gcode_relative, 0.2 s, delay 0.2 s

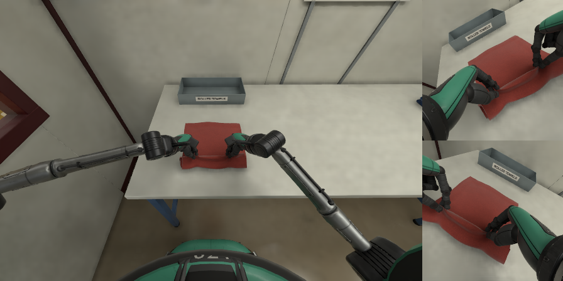R 456 -77 845, -4 28 -96, 100 10 -1, 0, tips 16 38 125, 25 49 125, 6 50 125, -10 42 56, -22 42 51. L 451 70 845, -4 -29 -96, -99 11 0, 0, tips 16 -39 125, 25 -53 126, 7 -54 126, -10 -43 56, -22 -41 51. Base. Head 0 46. Camera 114 0 1340, 64 0 -77, 0 -100 0

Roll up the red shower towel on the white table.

T1 G91 G1 X-2.3 Y0.6 Z3.3 A-0.5 B-1.1 C0.0 S0.0
T2 G91 G1 X-2.3 Y-0.1 Z3.1 A-0.1 B-1.7 C0.1 S0.0
